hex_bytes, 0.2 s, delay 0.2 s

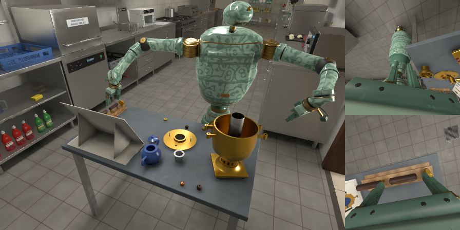R -425 681 1297, -24 96 11, 44 0 90, 102. L 630 582 915, -24 86 45, -88 1 -48, 21. Base. Camera 788, 0 52 85, 100 0 0

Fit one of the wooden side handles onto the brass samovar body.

7C97FE8D38048067F613B800800800800800800CF7800800800
